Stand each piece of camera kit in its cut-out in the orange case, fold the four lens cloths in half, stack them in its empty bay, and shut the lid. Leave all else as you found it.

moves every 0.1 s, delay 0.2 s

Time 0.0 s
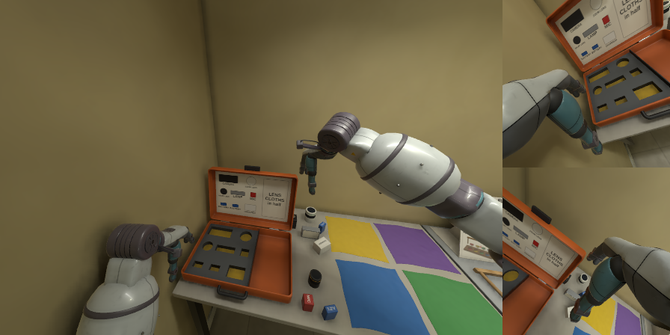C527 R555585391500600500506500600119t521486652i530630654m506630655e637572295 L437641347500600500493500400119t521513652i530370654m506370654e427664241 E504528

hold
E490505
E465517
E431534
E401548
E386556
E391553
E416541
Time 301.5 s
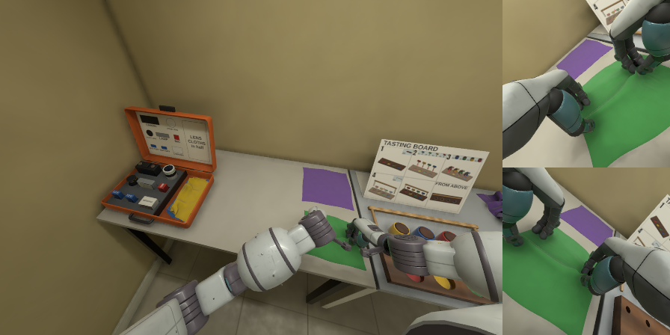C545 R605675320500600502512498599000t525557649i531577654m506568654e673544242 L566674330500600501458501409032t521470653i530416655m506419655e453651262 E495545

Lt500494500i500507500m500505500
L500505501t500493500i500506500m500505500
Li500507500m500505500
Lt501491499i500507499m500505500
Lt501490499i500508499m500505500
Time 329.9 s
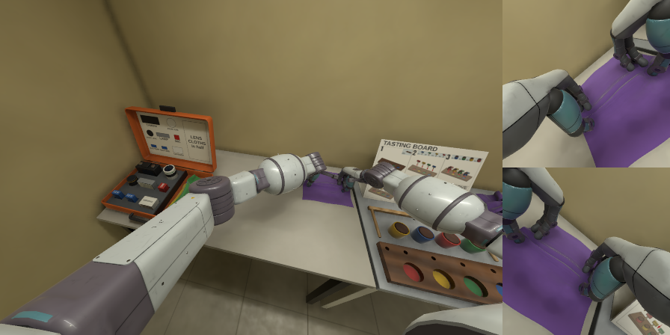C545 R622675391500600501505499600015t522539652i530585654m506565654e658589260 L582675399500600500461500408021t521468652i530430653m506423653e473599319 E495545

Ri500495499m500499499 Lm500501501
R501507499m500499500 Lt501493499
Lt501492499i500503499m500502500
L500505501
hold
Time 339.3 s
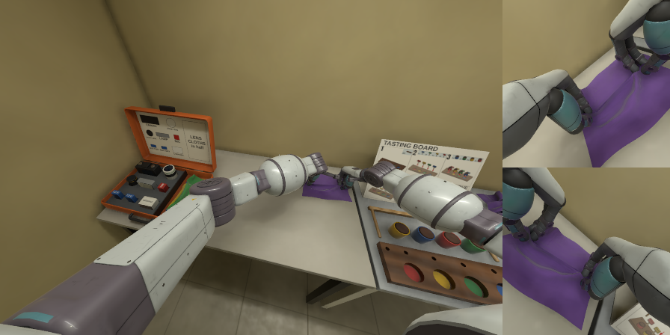C545 R622675392500600500501500600000t524548650i530571652m507561654e658590260 L582675399500600500464500407002t519460652i526441653m506434651e474600318 E495545

L499506500t505476492m500505499
R502507498t501516494
Rt501517494i499487496
Lt504475492
R502508498
Lm501504499
Rt501518493i500487495
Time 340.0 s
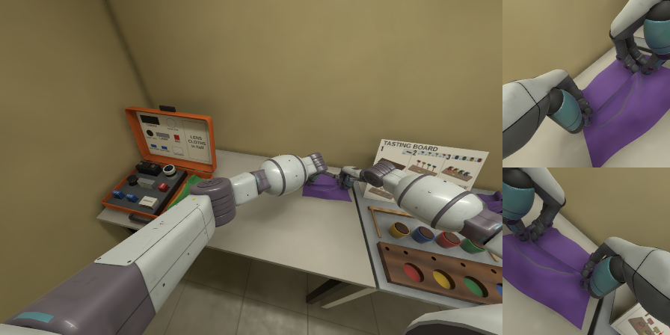C545 R622675392500600500501500600000t523549651i530570653m506561654e658590261 L582675399500600499464499407000t520459652i528440654m506436652e474600318 E495545

R502507498
hold
R502508498
hold
hold
R502507498
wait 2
L500505501
R502506498
R502505498 L500504501
L500503501
R502504499 L500502501
R502503499
R502502499 L500501500
L500500500
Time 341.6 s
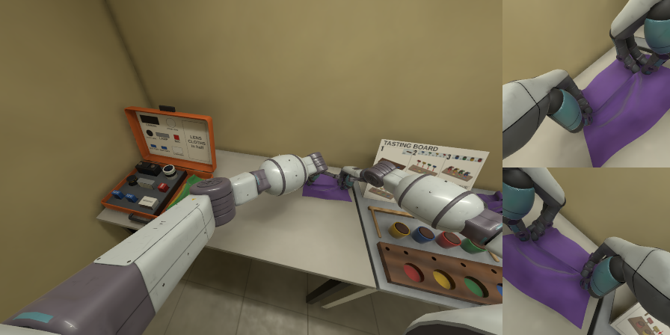C545 R622675391500600500501500600000t524549651i531570653m506561654e658589260 L582675399500600499464499407000t520459652i528440654m506436652e473599318 E495545

R501501499 L500499500
R501500498 L500499500
R501499499 L500499500m500504498
R501498499m501490495 L500498500
R501497500 L500497500
R500497500 L500497499t504475491
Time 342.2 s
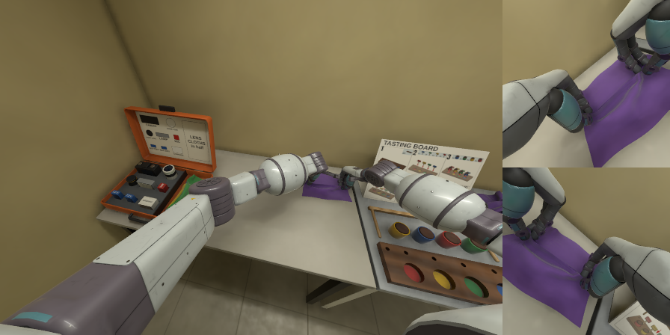C545 R622674391500600500502500600000t524549651i530569653m506561654e658589260 L582674399500600500464500407000t520459652i528440654m506437652e473599318 E495545

R499496500i499488495 L500496499e498495503
R499495499 L500494500e497491506
R500493499 L500492500e497489507
R500493499 L500493499499500500500e497490506
R500491500 L500491500e497491505
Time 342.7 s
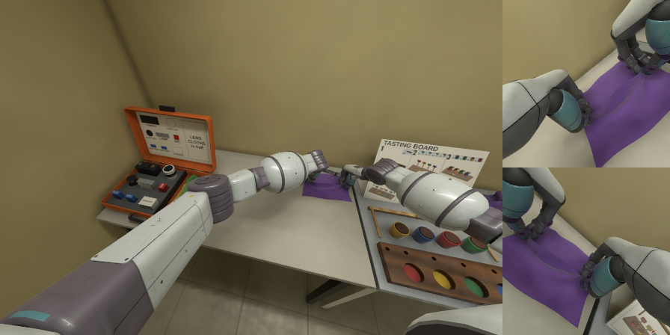C545 R622671391500600500502500600000t524549651i530569653m505560654e659587260 L582671399500600500464500407000t520459652i528440654m506437652e471596320 E495545

R500490500 L500491500
R500491499 L500491499
R500491500 L500491499
R500492500 L500492499
R500493500 L500493500
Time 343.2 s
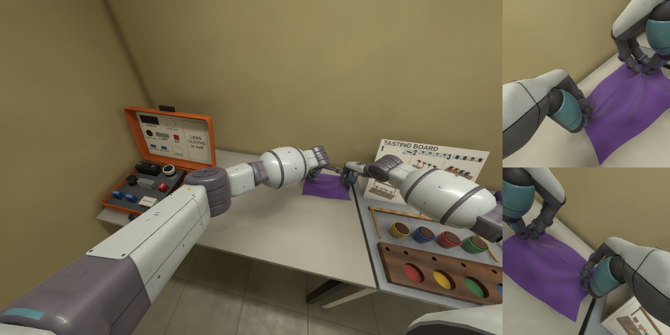C545 R622666391500600500502500600000t524549651i530569653m505560654e660584259 L582665399500600499464499407000t520459652i528440654m506437652e470593322 E495545

hold
R500499500
hold
hold
hold
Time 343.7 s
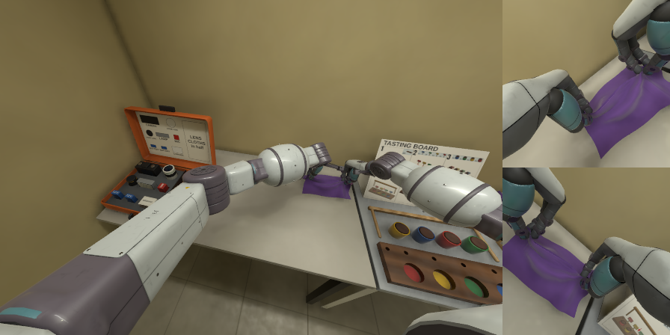C545 R622664391500600499502501600000t524549651i530569653m505560654e661583259 L582664399500600499464499407000t520459652i528440654m506437652e470592322 E495545

R499495499 L498494499
R496488499 L496488498
R493478498 L493479497
R491473497 L491474497e484489507
R488469497 L487468496500499500500e480486509
R484469497499498500500 L484467494500498500500e476479512
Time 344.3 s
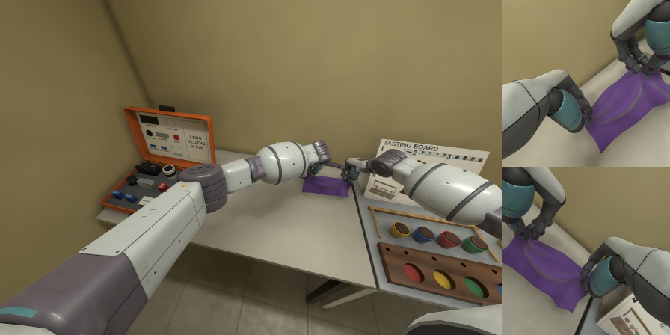C545 R620658390500600500502500600000t524549651i530569653m505560654e662580259 L580658398500600499464499407000t520459652i528440654m506437652e465590324 E495545

R477475495499497500500 L477475491499497500500e469478512
R472481495500496500500 L470481489499496500500e465483509
R466489495500495500500 L465489486499495500500e463494503
R465493495499495500500 L464493486499495500500e463500500
R464496494499494500500 L464496486499495500500e464502498
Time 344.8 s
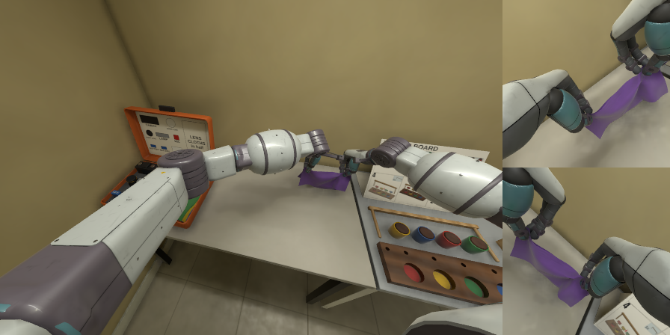C545 R609645388500600500497500600000t524549651i530569653m505560654e662578260 L569645394500600500469500405000t520459652i528440654m506437652e449582329 E495545

R465498494500494501500 L463498486499494501500e465503497
R464499495500494501500 L463499485499494501500e466503496
R464499495500494500500 L463500485499494501500e466503495
R463499495500494500500 L463500485500494500500e466502493
R463499495500494500500 L463500485500494500500e467502492
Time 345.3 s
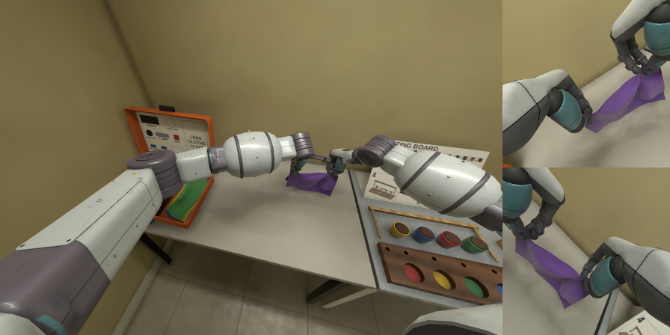C545 R591643385500600499487501599000t524549651i530569653m505560654e659584264 L550642386500600499478499402000t520459652i528440654m506437652e430583327 E495545

R463500495499494500500 L464500485499494500500e468502491
R463501494499494500500 L464501485499494501500e469503491
R463499495500494500500 L464500485499494501500e469502490
R463499496500494500500 L464499484499493501500e470501490
R462500495500493500500 L464500484499493500500e470502489
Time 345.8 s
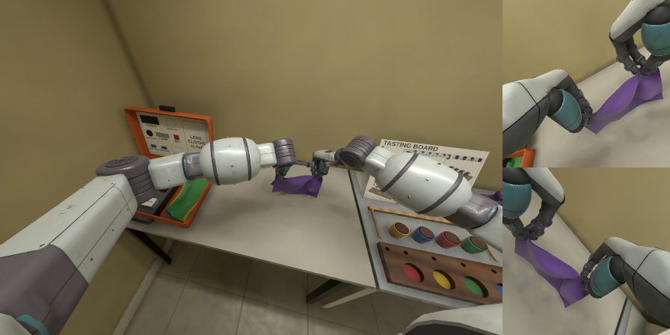C545 R572642382500600499477501597000t524549651i530569653m505560654e653591270 L532642379500600500488500401000t520459652i528440654m506437652e414585322 E495545

R461500496500492501500 L464500484500492500500e471502488
R462499497500492500500 L464500483500492501500e472502487
R461499497500492500500 L465499482499491501500e474501487
R461500497500491500500 L466501482499490501500e475503486
R461501498500490500500 L466501482499490500500e476503486
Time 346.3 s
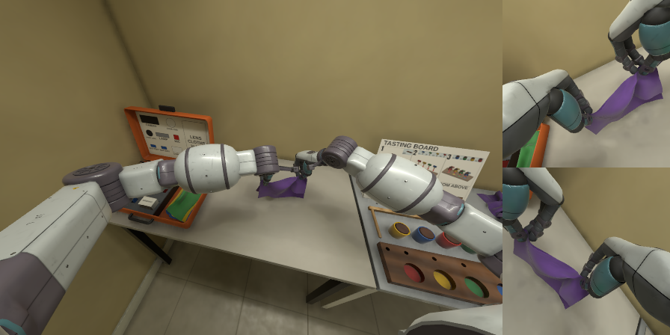C545 R553642380501600499464501593000t524549651i530569653m505560654e645598278 L513642370500600500502500400000t520459652i528440654m506437652e399586315 E495545

R461500499500489500500 L467500482500489500500e478503486
R463500500499489501500 L470501483500490501500e481503487
R476500500 L482500489499493501500e490502492
R491500500500498500500 L493500496e497500498
R500501499
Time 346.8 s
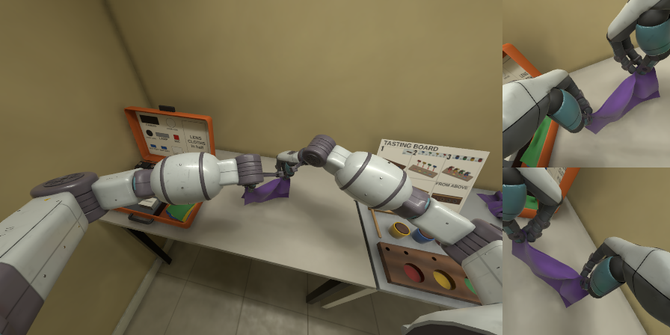C545 R533642380500600499448501585000t524549651i530569653m505560654e636603287 L497642361501600500520499402000t520459652i528440654m506437652e389587309 E495545

hold
hold
hold
hold
hold
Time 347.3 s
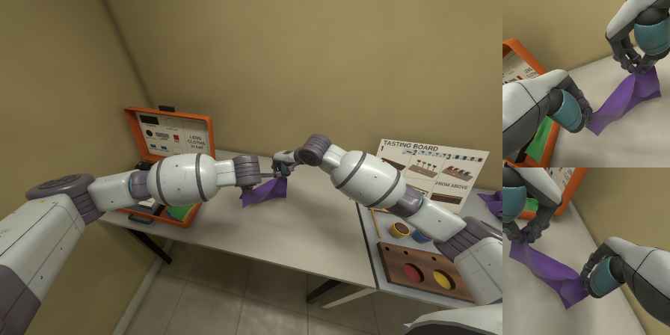C545 R533642380501600499448501585000t524549651i530569653m505560654e635603287 L496642361500600499521499402000t520459652i528440654m506437652e388587309 E495545

L500500500
hold
hold
hold
R485500500500495500500 L488500493500495500500
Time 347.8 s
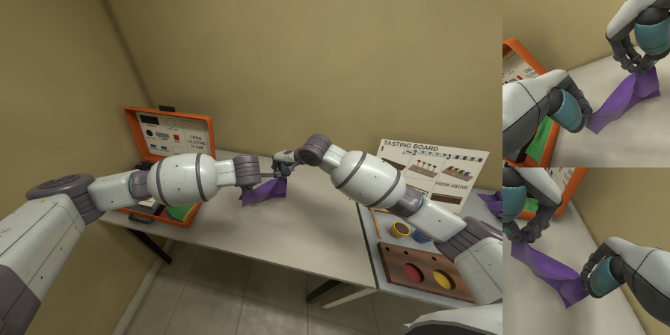C545 R533642379501600499448501585000t524549651i530569653m505560654e636603287 L496642361500600499521499402000t520459652i528440654m506437652e388587309 E495545

R469500500500491500500 L477500486501491500500
R459500499500488500500 L470500482501488500500
R458499499500488500500 L470501482500488500500e483502487
R460500499500489500500 L472501483499488500500e484500488
R461500500500489500500 L474501484499488500500
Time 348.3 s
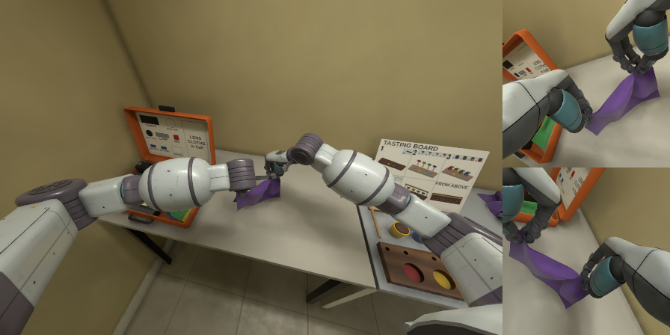C545 R521642379501600499438501578000t524549651i530569653m505560654e628606294 L487642356501600500533500406000t520459652i528440654m506437652e382589303 E495545

R461501499500489500500 L475500485500488501500
R461501500500489501500 L475501486500488501500
R460501500500488501500 L476501488500489500500
R460501502500488500500 L477502489499488500500e489502489
R461502504500488500500 L478503490499488501500e492502491
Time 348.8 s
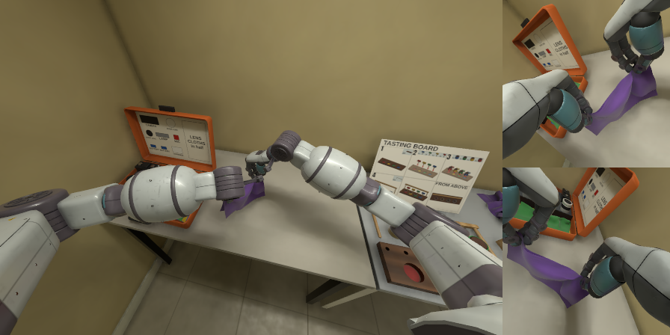C545 R501642379501600499424501564000t524549651i530569653m505560654e614609303 L474642348501600500552499414000t520459652i528440654m506436652e375591296 E495545

R462504505500488500500 L479503493500487501500e494503492
R462505507500488500500 L480505496500487500500e495505492
R462505507500488500500 L482505498500487500500e496504494
R462504508500489501500 L482506500499488500500e495497498
R462505508500489501500 L480505501500489501500e493488501
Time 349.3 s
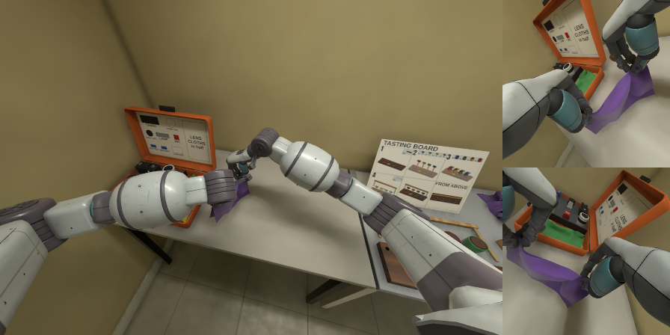C545 R481644381501600499411502546000t524549651i530569653m505560654e597610313 L463644344501600500569499428000t520459652i528440654m506436652e371592292 E495545

R462506508500491500500 L477505503500490501500e488480500
R462506508501493500500 L474506504500492500500e485478496
R462506508501496500500 L470506506500495500500e481481490
R462508507500498500500 L466507506e478488483
R462507508500499501500 L464507507499499500500e477490479
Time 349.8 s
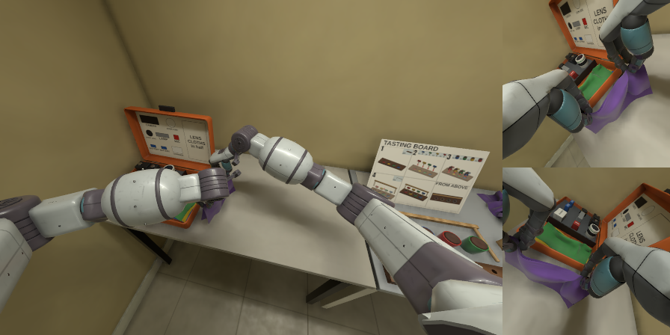C545 R462647385501600500405501531000t524549651i530569653m505560654e579609321 L452647345501600500581499441000t520459652i528440654m506436652e365584290 E495545

R462506509 L462506508e477489478
R463507509501500500500 L462507509e478488477
R464509508 L463508508e480490478
R469504507 L469505507501500500500
R477505505 L477504505
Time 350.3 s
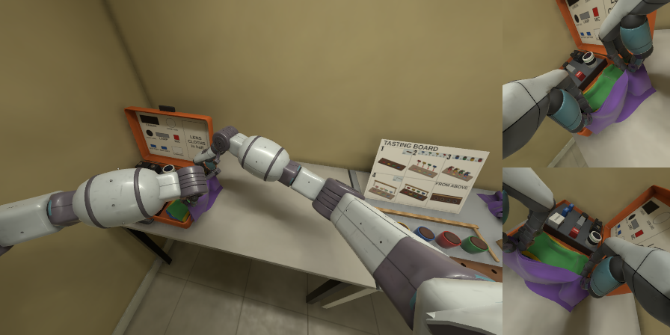C545 R443651389501600499405502530000t524549651i530569653m505560654e560608325 L433651349501600499581499442000t520459652i528440654m506436652e354579279 E495545

R487503503 L487503503
R494501502 L493500502
hold
hold
R500500500 L500500500
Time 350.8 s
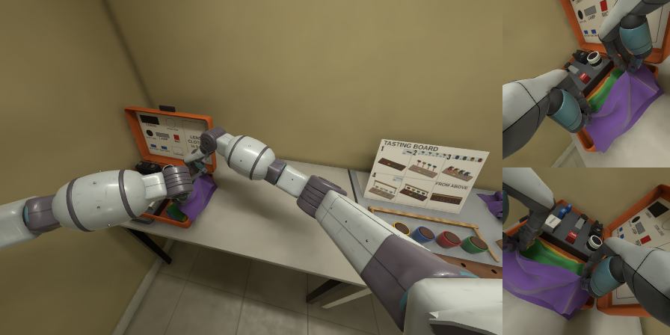C545 R434652391501600500405501530000t524549651i530569653m505560654e553607325 L424652351501600499581499442000t520459652i528440654m506436652e350577275 E495545

hold
hold
R498501501 L498502501
R496503502 L496503501
R494504503500499500500 L494505502
R492506503 L492505502500501500500
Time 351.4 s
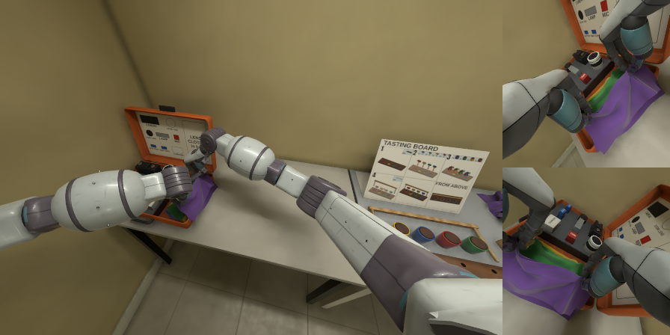C545 R433652392501600500405501530000t524549651i530569653m505560654e553607325 L424652352501600500581499442000t520459652i528440654m506436652e350577274 E495545

R490506504 L490506503
R489507505 L489507503
R489507506500499500500 L489508503500501500500
R489508505 L489508503
R489508504 L489508503
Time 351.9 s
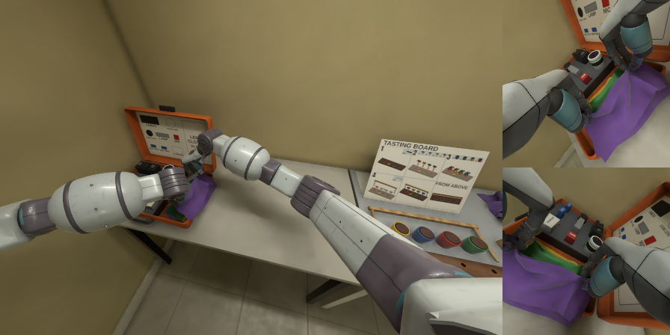C545 R429656394501600499404501529000t524549651i530569653m505560654e546606326 L420656353501600499581499441000t520459652i528440654m506436652e349577272 E495545

R489508504 L489508503e496496496
R488507503 L489507502
R488507503 L488507502
R488507503 L488507503
R488507503e488495501 L488507503
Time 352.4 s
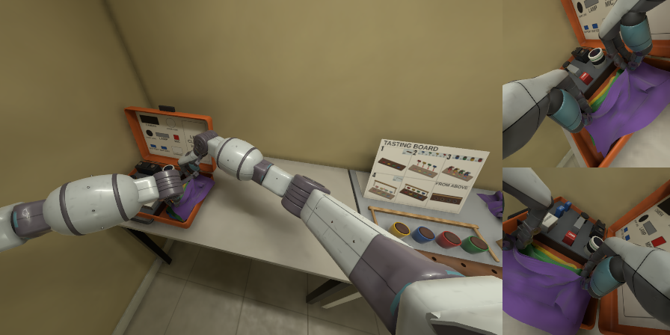C545 R423660396501600499404501528000t524549651i530569653m505560654e539606325 L414659354501600499580499441000t520459652i528440654m506436652e347576269 E495545

R489507503e489493502 L489507503
R489507502e489492503 L489508502
R490508502e490493502 L490507502
R491507502e492493503 L491506501
R493505502e494493503 L493504501
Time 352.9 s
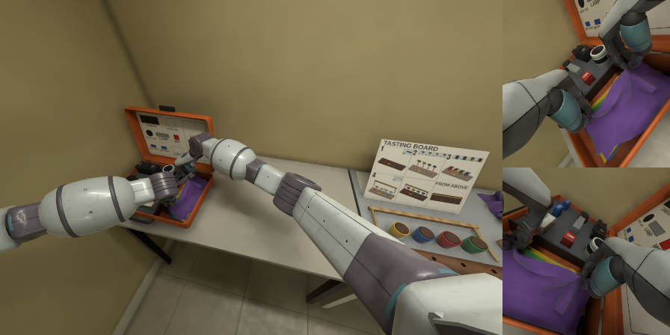C545 R417664397501600499404501528000t524549651i530569653m505560654e533603326 L408664356501600499580499441000t520459652i528440654m506436652e346576267 E495545

R495503501e496493503 L496504501
R497502501e499493503 L498502501
Re501494504 L499501501
hold
hold
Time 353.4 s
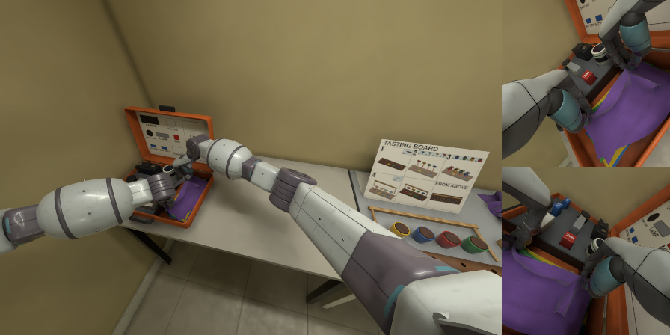C545 R414665398501600500404501529000t524549651i530569653m505560654e531599328 L406665356501600499580499441000t520459652i528440654m506436652e345576266 E495545

hold
hold
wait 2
L501500499
hold
hold
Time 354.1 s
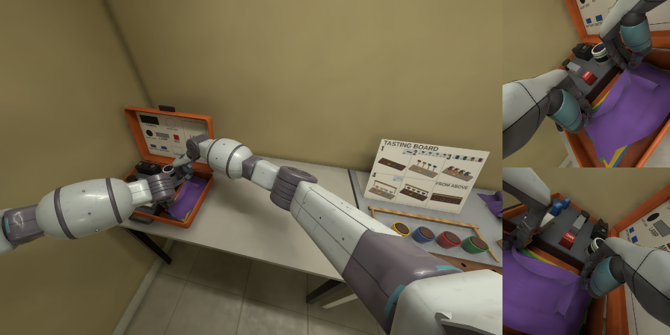C545 R414665398501600500404501529000t524549651i530569653m505560654e531599328 L406665356501600499580499441000t520459652i528440654m506436652e345576266 E495545

hold
Rt500515494i499490496m501494496e502497502 Lt504477493i501514494m500503499
R501499500t499505499i499497499m501504499 L500499500t503487496i501502498m500496500
Rt498494502i500505501m501512500e504493504 Lt502499500i500488501m500489501
R501499499t498489503i500508502m500516501 L501499500t500503501i499483502m500487502
Rt498488502i500509502m500515501e503493503 L501499500t501506502i499483501m500489502
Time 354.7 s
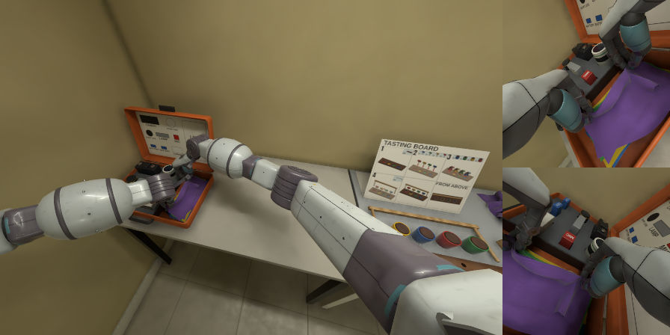C545 R415665398501600500404501529000t523549651i529569653m506562653e532597329 L406665356501600499580499441001t521457652i531439654m506434653e345576266 E495545

R500500499t499493501i500505501m500508501 Lt500505501i500490500m500495501
Rt500498500m500502500 Lt500502500i499497499m500499500
R500500500 Li500501500
hold
hold
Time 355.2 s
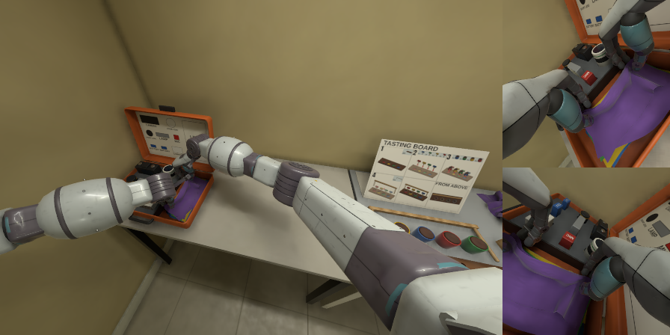C545 R415665398501600500404501529019t521538653i530578655m506578654e533596330 L406665356501600499580499441019t522461653i530422654m506422655e345576266 E495545

hold
R501497500t500497500i500503500m500504500 L500496500t500504500i500496500m500497500
R501495499500500501500t500493500i500507500m500507500 L501492500t500506500i500494500m500495500
R502491498501501502500t500493500i500507500m500507500 L501486499m500495500
R503490497501502502500t500495500 L502483498
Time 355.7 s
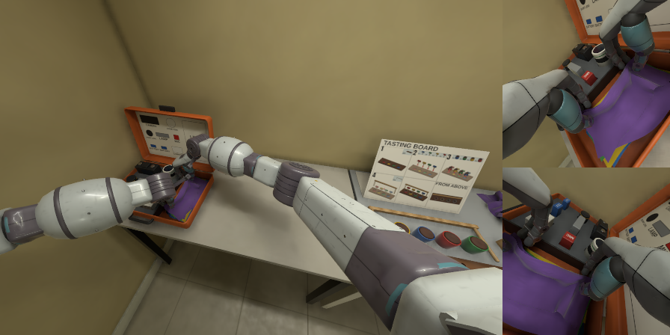C545 R415664397501600500404501529024t521536653i530580655m506581654e534596330 L406663356501600499580499441024t521464653i530420655m506420655e345575266 E495545

R505491496501502503500m500502500 L503480496
R505493495501501505500 L504479495
R507498495501501505500 L504478493e496490498
R506498494502501505500 L504478492e496489498
R506497495502502505500 L504479493
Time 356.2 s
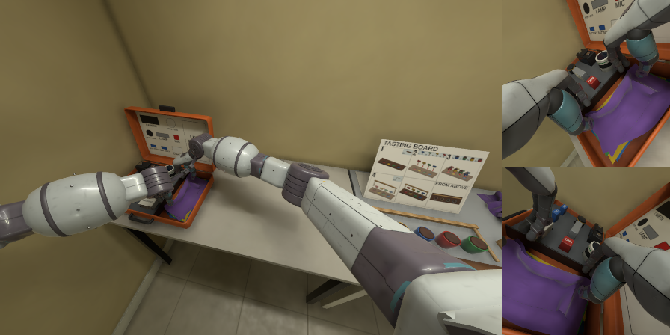C545 R417660395494600502405494531033t521531653i530585655m506585654e542598330 L408653354501600499580499441030t521467653i530417655m506417655e343572265 E495545

R506499494501501505500 L503484493
R505500496501501504500 L503487495
R503499498 L502490497
R501500499 L501495498
R501501499500500501500 L500498499
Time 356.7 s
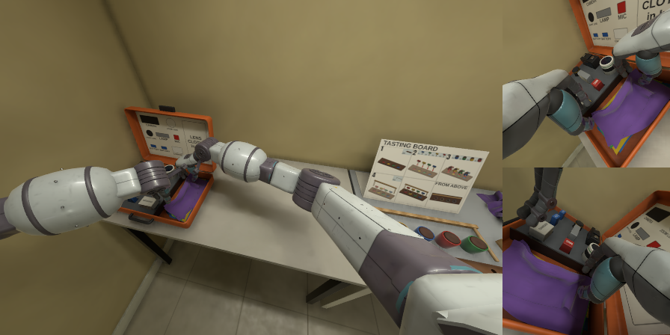C545 R419659394487599505407487533033t521531653i530585655m506585654e549602329 L409645351500600500580499441030t521467653i530417655m506417655e342569264 E495545

R500501499 L500500499
hold
hold
hold
hold
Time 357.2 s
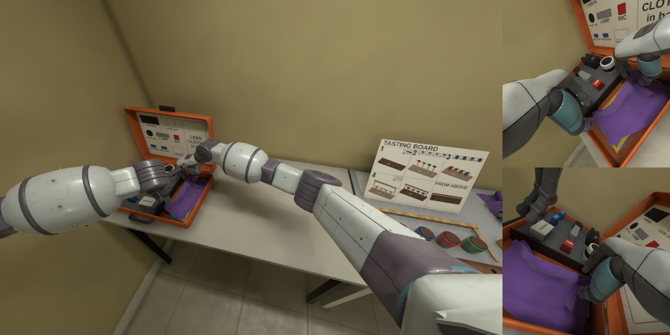C545 R419660393487599505407486533033t521531653i530585655m506585654e550602328 L409645351501600499580499441030t521467653i530417655m506417655e342569264 E495545

R503501498500500502500
R506502497501500504500
R511506496502500506500
R512507496503500507500
R511510496502500505500
R506510497501500503500
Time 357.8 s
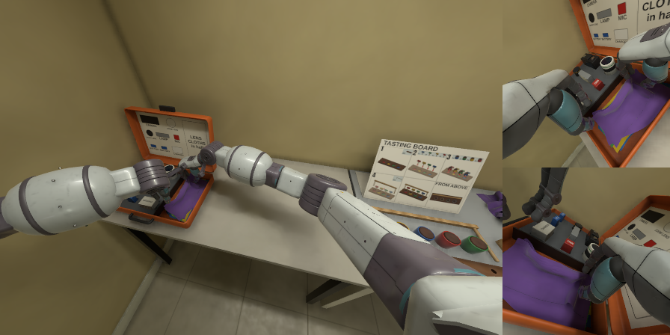C545 R423661392480598507408478532033t521531653i530585655m506585654e557607326 L409645351501600499580499441030t521467653i530417655m506417655e342569264 E495545

R502508499
R500506500
hold
hold
hold
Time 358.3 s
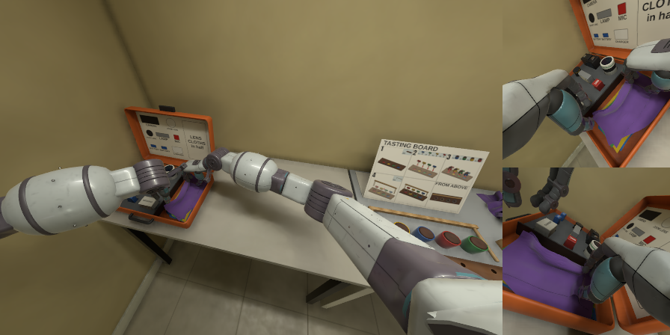C545 R424665391477597508409476532033t521531653i530585655m506585654e559610324 L409645351501600499580499441030t521467653i530417655m506417655e342569264 E495545

L500500500
hold
R500501500
hold
R500502500
R500502500
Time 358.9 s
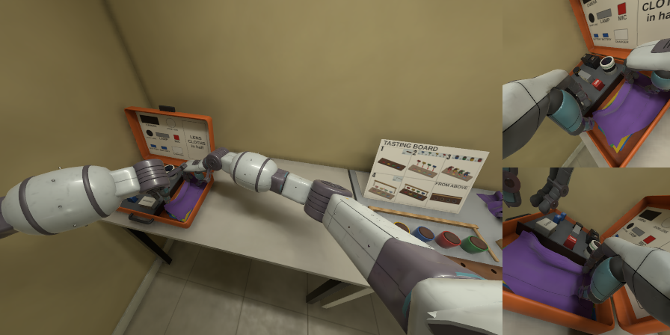C545 R424665391477597508409476532033t521531653i530585655m506585654e559610324 L409645351501600499580499441030t521467653i530417655m506417655e342569264 E495545

R500503500
R500503500
R500503500
R500504500
R500504500
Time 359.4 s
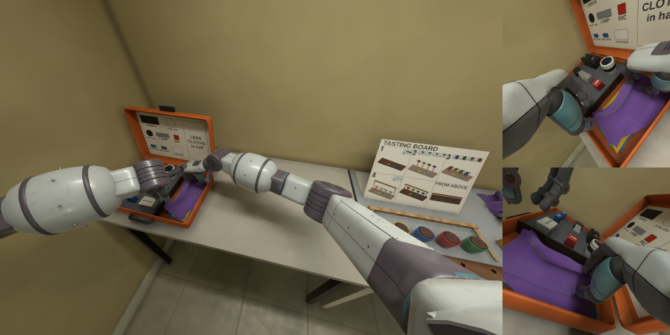C545 R424666391477597508409476532033t521531653i530585655m506585654e559610323 L409645351501600499580499441030t521467653i530417655m506417655e342569264 E495545

R500504499
R500503500
R500503500
R500503500
R500504500
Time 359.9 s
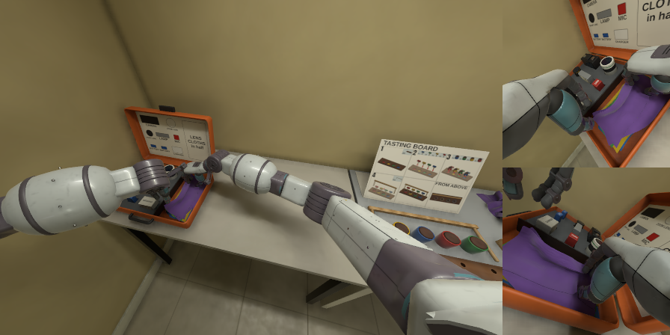C545 R424668391477597508409476532033t521531653i530585655m506585654e558611323 L409645351501600499580499441030t521467653i530417655m506417655e342569264 E495545

R500504500
R500503500
R500500500
hold
hold
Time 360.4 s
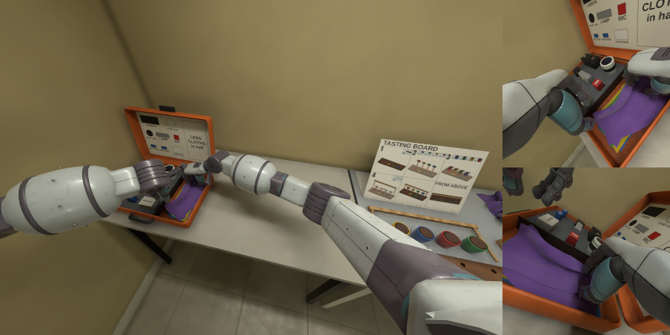C545 R424669391477597508409476532033t521531653i530585655m506585654e558611323 L409645351501600499580499441030t521467653i530417655m506417655e342569264 E495545

hold
R500500500t500499501
hold
hold
Rt500499500
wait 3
Rt500498500
R501500500
R503500500
R504501500
R504501500
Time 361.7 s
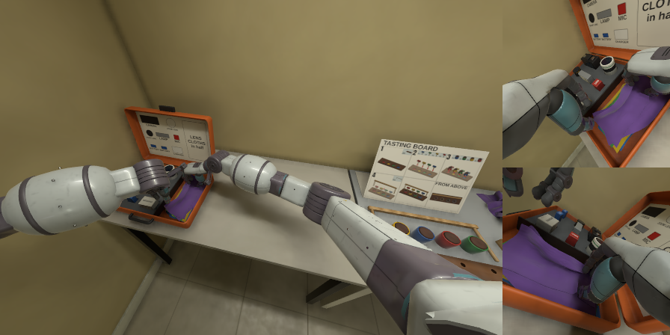C545 R424669391477597508409476532034t521530653i530585655m506585654e558611323 L409645351501600499580499441030t521467653i530417655m506417655e342569264 E495545

R504501500
R504500501
R503501501t500499500
hold
R501501500
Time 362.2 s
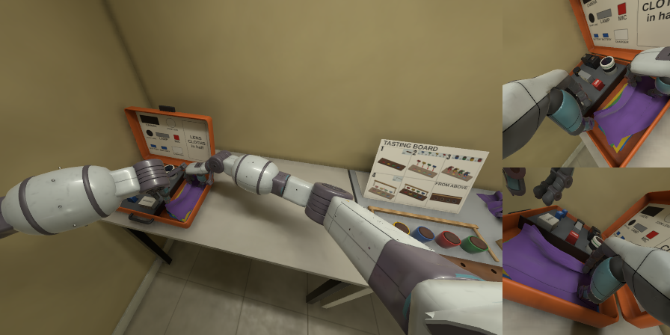C545 R426669392477597508409476532034t521531653i530585655m506585654e560611323 L409645351501600499580499441030t521467653i530417655m506417655e342569264 E495545

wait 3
Rt500498500
R499500500
R498500500
R497500501
R496501501
R494501501t500499501
